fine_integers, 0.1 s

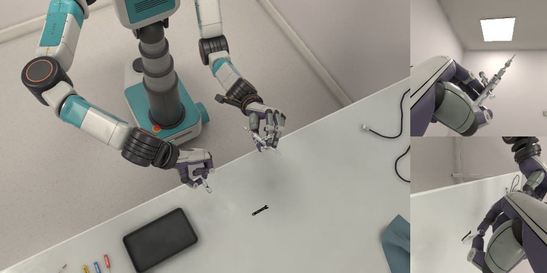R 708 -122 1009, 67 11 -73, -34 92 -17, 0, tips 17 37 103, 19 58 103, 7 33 70, -8 29 64, -17 31 56. L 710 51 1080, 89 -44 -12, -34 -46 -82, 21, tips 15 -29 122, 23 -65 122, 6 -66 123, -8 -29 64, -17 -31 56. Camera 1019 -266 1928, -42 20 -89, 45 89 -1
70788,-12208,100925,-5025,23395,-408,0,1724,3733,10338,1900,5787,10326,665,3282,7014,-785,2857,6445,-1669,3075,5639,71034,5069,108049,-16053,14010,-18276,2137,1523,-2910,12216,2329,-6522,12246,591,-6572,12330,-761,-2874,6392,-1686,-3079,5645

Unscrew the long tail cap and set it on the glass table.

72056,-12223,98585,-2361,24552,25,29,1857,4476,9896,2049,5174,10003,658,3249,7067,-815,2874,6347,-1599,3082,5721,71022,5065,108070,-16065,14005,-18297,597,1800,-5303,11310,2237,-5582,11991,549,-5494,11964,-775,-2855,6293,-1611,-3084,5703
